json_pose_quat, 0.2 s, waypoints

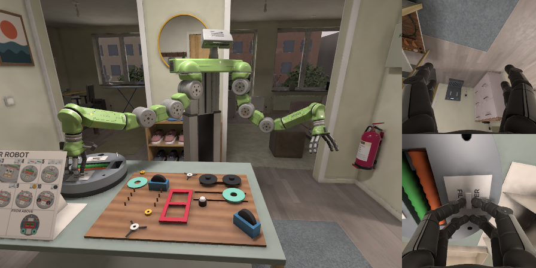R 190 -818 92, -6 -13 -99, 91 -41 0, 8, tips 18 -12 146, 18 12 146, -18 8 145, -18 -8 145. L 550 455 34, 41 -14 -90, 32 95 0, 126, tips 18 74 147, 18 -74 147, -18 -74 147, -18 74 147. Base. Camera 1118 -730 506, -82 48 -31, 51 86 -1
{"right": {"position": [0.190, -0.818, 0.092], "rotation": [0.040, 0.839, 0.540, -0.060], "gripper": 0.008, "thumb": [0.018, -0.012, 0.146], "index": [0.018, 0.012, 0.146], "middle": [-0.018, 0.008, 0.145], "ring": [-0.018, -0.008, 0.145]}, "left": {"position": [0.550, 0.455, 0.034], "rotation": [0.221, 0.160, 0.961, -0.037], "gripper": 0.126, "thumb": [0.018, 0.074, 0.147], "index": [0.018, -0.074, 0.147], "middle": [-0.018, -0.074, 0.147], "ring": [-0.018, 0.074, 0.147]}, "base": [0.000, 0.000, 0.000]}

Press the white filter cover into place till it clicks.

{"right": {"position": [0.190, -0.818, 0.084], "gripper": 0.000, "thumb": [0.018, -0.009, 0.145], "index": [0.018, 0.006, 0.144], "middle": [-0.018, 0.007, 0.145], "ring": [-0.018, -0.007, 0.145]}}
